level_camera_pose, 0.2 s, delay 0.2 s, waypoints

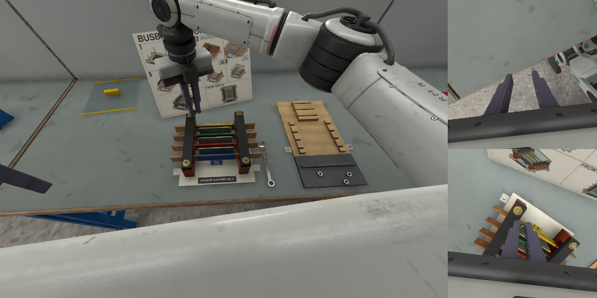R -95 358 373, 1 100 -2, 88 0 47, 12. L -419 328 115, 0 100 0, 97 0 -26, 41. Base. Camera 469, 0 85 53, 100 0 0
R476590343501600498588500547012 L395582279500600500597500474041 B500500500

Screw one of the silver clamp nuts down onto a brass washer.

R470592347500600500584500554000
